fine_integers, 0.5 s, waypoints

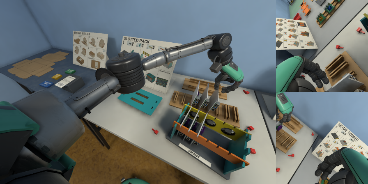R 380 -356 1129, 0 0 -100, 100 1 0, 12, tips 15 34 125, 24 60 126, 6 61 125, -10 40 66, -21 39 60. L 615 -108 948, 18 5 -98, 0 100 5, 11, tips 15 -34 125, 24 -60 125, 6 -60 125, -10 -40 66, -21 -39 60. Base. Head 28 37. Camera 136 41 1290, 62 37 -69, 46 -88 -6
38013,-35571,112866,-22045,-22320,6,1154,1510,3362,12465,2389,5978,12576,626,6055,12509,-986,4034,6579,-2143,3926,5961,61543,-10773,94848,31,29552,756,1148,1465,-3364,12475,2382,-5979,12492,618,-6046,12515,-983,-4044,6611,-2105,-3894,5962,0,0,0,4862,6419

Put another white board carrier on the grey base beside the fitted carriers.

38018,-35578,112856,-22044,-22320,7,1211,1508,3355,12466,2332,5998,12534,628,6045,12503,-990,4042,6537,-2126,3932,5956,61527,-10574,92193,44,29589,876,103,1467,-4016,12417,2382,-5679,12492,618,-5502,12518,-987,-4049,6612,-2080,-3887,5965,0,5,0,4862,6418
